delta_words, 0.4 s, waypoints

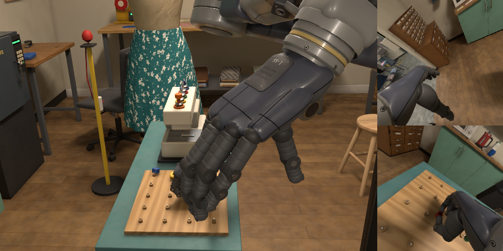R -26 632 941, 0 99 -13, -100 0 2, 2, tips 18 33 106, 18 58 108, 6 44 70, -10 40 63, -21 39 57. L 51 211 336, 0 100 0, 95 0 31, 96, tips 15 12 123, 21 -106 124, 4 -106 125, -13 -107 122, -28 -104 102. Base. Camera 661, -2 39 92, 100 4 0

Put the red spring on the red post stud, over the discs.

R left 1 up 56 away 34 ccw 1 close 2t500507497i501491496m500500496r500501496l500500497 L right 0
